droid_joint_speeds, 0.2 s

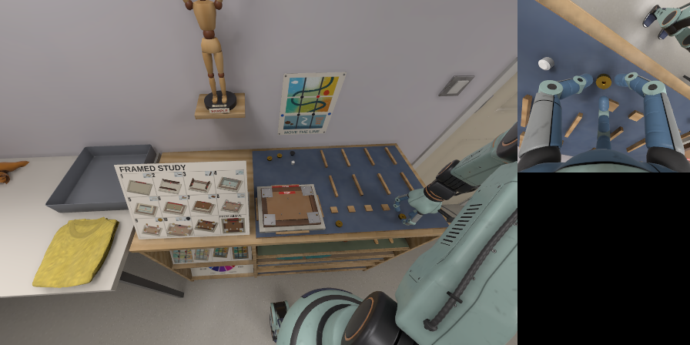R joints 49 44 101 7 32 -145, 326 -389 42, 0 1 -100, 1 100 1, 38, tips 0 -27 147, 23 13 147, -23 14 147. Torso joints 312. Base. Camera 43 204 737, 60 -4 -80, -7 -100 0

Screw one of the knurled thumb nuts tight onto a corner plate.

[0.00, 0.11, -0.02, 0.02, -0.08, -0.04, 0.73, 0.000, 0.000, 0.000, 0.000, 0.000, 0.000, 0.000, 0.000, 0.000, 0.000, 0.000, 0.000, 0.00]
